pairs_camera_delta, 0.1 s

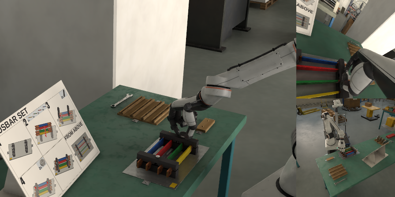R 119 138 1791, -8 89 46, -57 -42 71, 0, tips 24 51 154, 26 79 156, 9 62 103, -14 57 91, -30 56 83. Base. Camera 1772, 4 -91 -41

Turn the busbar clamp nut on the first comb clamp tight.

position x=+0 y=+1 z=+0 rotation rx=-0.2 ry=+4.8 rz=+2.1 thumb thumb_x=+1 thumb_y=+3 thumb_z=-1 index index_x=+0 index_y=-2 index_z=-1 middle middle_x=+0 middle_y=+0 middle_z=-5 ring ring_x=+0 ring_y=+0 ring_z=-4 little little_x=+1 little_y=+1 little_z=-3 | base forward=+0 left=+0 turn_left=+0.0
